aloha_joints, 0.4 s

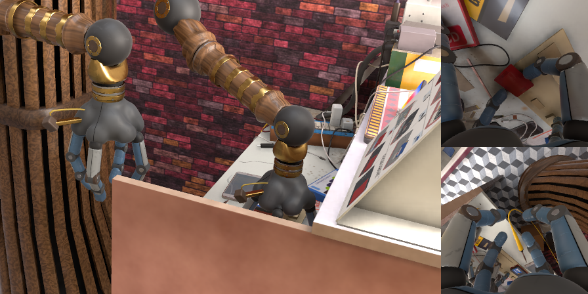R joints 7 -43 4 133 3 -90 -110, 215 -285 174, -1 0 -100, -18 98 0, 50, tips 0 -35 179, 35 0 178, 0 34 179, -34 0 179. L joints -72 20 53 63 -15 -75 30, 518 -88 15, 0 -1 -100, -99 -11 0, 48, tips 0 34 163, 140 0 163, 0 -34 163, -145 0 158. Torso joints 637. Base. Camera 768 -1167 739, -32 85 -41, 92 38 8
[-1.249, 0.344, 0.931, 1.093, -0.269, -1.308, 0.530, 0.24, 0.000, 0.034, 0.163, 0.140, 0.000, 0.163, 0.000, -0.034, 0.163, -0.145, 0.000, 0.158, 0.127, -0.746, 0.070, 2.317, 0.047, -1.577, -1.926, 0.25, 0.000, -0.035, 0.179, 0.035, 0.000, 0.178, 0.000, 0.034, 0.179, -0.034, 0.000, 0.179, 0.637, 0.000, 0.000, 0.000]

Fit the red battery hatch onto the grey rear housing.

[-1.249, 0.344, 0.931, 1.093, -0.269, -1.308, 0.530, 0.19, 0.000, 0.030, 0.163, 0.146, 0.000, 0.157, 0.000, -0.028, 0.163, -0.146, 0.000, 0.158, 0.127, -0.745, 0.070, 2.317, 0.047, -1.577, -1.926, 0.25, 0.000, -0.035, 0.179, 0.034, 0.001, 0.179, 0.001, 0.034, 0.178, -0.034, 0.000, 0.179, 0.637, 0.000, 0.000, 0.000]
